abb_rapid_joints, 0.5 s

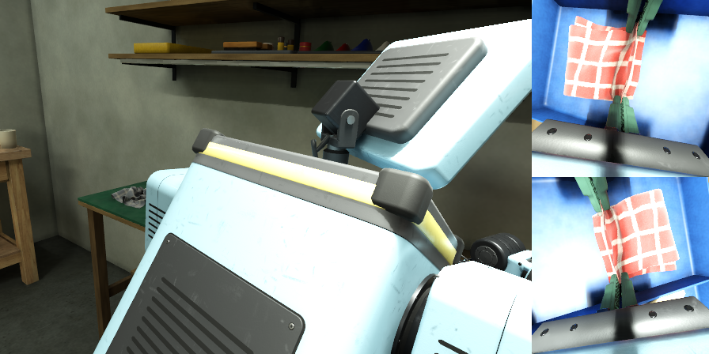R joints 106 43 -76 115 77 -76 -37, 499 -108 28, 17 34 -93, 93 25 27, 6. L joints 119 25 -92 119 65 -78 19, 464 13 29, 31 -21 -93, -93 -24 -26, 2. Torso joints 322. Base. Camera -284 -271 513, 69 67 -27, 71 -71 5
T_ROB_R: MoveAbsJ [105.6,42.7,-75.6,115.4,76.8,-75.6,-36.6], vmax, fine, tool0;
T_ROB_R: g_MoveTo 6.0;
T_ROB_L: MoveAbsJ [118.8,24.9,-92.1,119.1,65.4,-78.0,19.2], vmax, fine, tool0;
T_ROB_L: g_MoveTo 1.9;
Set_torso [322.4];
Set_base [0.0,0.0,0.0];

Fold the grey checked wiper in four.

T_ROB_R: MoveAbsJ [110.3,40.4,-77.9,116.4,83.6,-85.7,-31.2], vmax, fine, tool0;
T_ROB_R: g_MoveTo 18.0;
T_ROB_L: MoveAbsJ [120.1,21.6,-90.0,117.0,78.0,-82.2,20.2], vmax, fine, tool0;
T_ROB_L: g_MoveTo 17.9;
